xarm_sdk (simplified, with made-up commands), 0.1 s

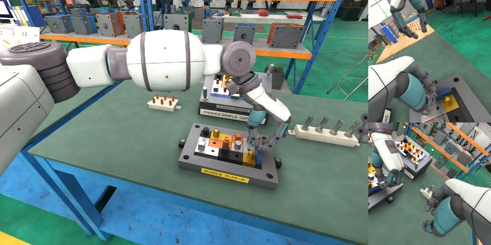R 624 -301 172, 0 0 -100, 98 18 0, 23, tips 21 36 153, 33 79 155, 9 80 155. L 671 -92 73, -10 -2 -99, -5 100 -1, 6, tips 21 -43 153, 34 -68 155, 9 -71 154. Base. Camera 260 25 424, 76 23 -61, 29 -96 0
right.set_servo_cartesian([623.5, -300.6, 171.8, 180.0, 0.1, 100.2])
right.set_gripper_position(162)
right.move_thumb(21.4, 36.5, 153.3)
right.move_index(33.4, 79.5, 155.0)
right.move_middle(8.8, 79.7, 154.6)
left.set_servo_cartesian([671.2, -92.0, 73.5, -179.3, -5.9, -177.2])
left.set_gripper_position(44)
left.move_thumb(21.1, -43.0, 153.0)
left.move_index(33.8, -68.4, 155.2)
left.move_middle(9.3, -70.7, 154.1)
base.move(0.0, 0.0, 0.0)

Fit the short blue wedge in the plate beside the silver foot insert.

right.set_servo_cartesian([623.3, -300.7, 172.0, 180.0, 0.1, 100.2])
right.set_gripper_position(165)
right.move_thumb(20.9, 35.7, 153.1)
right.move_index(33.3, 79.4, 155.0)
right.move_middle(8.8, 80.1, 154.5)
left.set_servo_cartesian([672.4, -91.9, 74.5, -179.0, -5.3, -177.2])
left.set_gripper_position(0)
left.move_thumb(24.9, -66.2, 144.8)
left.move_index(30.4, -52.9, 149.0)
left.move_middle(8.4, -61.5, 149.9)
